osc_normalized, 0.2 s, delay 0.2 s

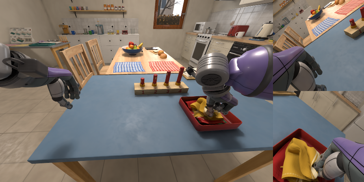R 484 -317 45, 1 0 -100, 7 -100 0, 0, tips 7 46 123, 22 43 123, 6 45 63, -10 43 56. L 473 189 143, 9 0 -100, -100 -1 -9, 25, tips 15 -27 124, 21 -67 125, 4 -67 125, -12 -67 122. Base. Camera 234 -4 338, 82 -4 -57, -5 -100 0

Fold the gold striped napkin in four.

[-0.016, 0.024, -0.008, 0.000, 0.000, 0.000, 0.50, 0.016, -0.048, -0.006, -0.008, 0.024, -0.011, 0.000, 0.000, 0.000, 0.000, -0.004, 0.006, 0.000, 0.000, 0.000, 0.000, 0.000, 0.000, 0.46, 0.000, 0.000, 0.000, 0.000, 0.000, 0.000, 0.000, 0.000, 0.000, 0.000, 0.000, 0.000, 0.000, 0.000, 0.000]
